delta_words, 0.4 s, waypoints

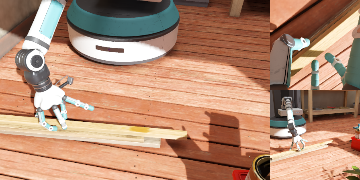R -246 691 689, 28 95 -11, -9 -9 -99, 46, tips 0 -32 147, 113 -37 129, 18 25 146, -18 25 146, -109 -35 133. Camera 753, 2 62 79, 100 -3 0

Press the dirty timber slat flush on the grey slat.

R up 61 open 30t500485500i500500501m509513500r491513500l497499497
